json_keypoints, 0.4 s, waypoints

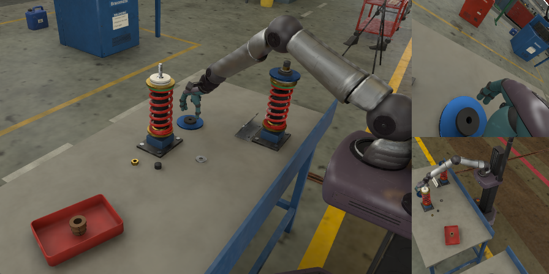R 755 -186 794, 1 0 -100, 96 -28 0, 65, tips 15 7 125, 24 87 126, 6 87 125, -10 40 66, -22 39 59. Base. Camera 65 869 1502, 42 -72 -55, -84 -54 7
{"arm": {"points": [754.9, -186.5, 914.3, 714.5, -174.4, 794.1, 796.5, -198.4, 794.5], "thumb": [15.1, 6.6, 124.6], "index": [23.8, 87.0, 125.5], "middle": [6.2, 87.1, 125.3], "ring": [-9.9, 39.7, 66.0], "little": [-21.8, 38.7, 59.3]}, "base": [0.0, 0.0, 0.000]}

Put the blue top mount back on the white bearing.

{"arm": {"points": [754.1, -186.3, 881.1, 714.2, -174.7, 760.6, 796.7, -198.8, 761.6], "thumb": [14.4, 6.0, 124.5], "index": [23.0, 87.5, 125.5], "middle": [6.2, 86.9, 125.3], "ring": [-9.9, 39.6, 66.0], "little": [-21.6, 38.8, 59.3]}, "base": [-0.1, 0.1, 0.000]}
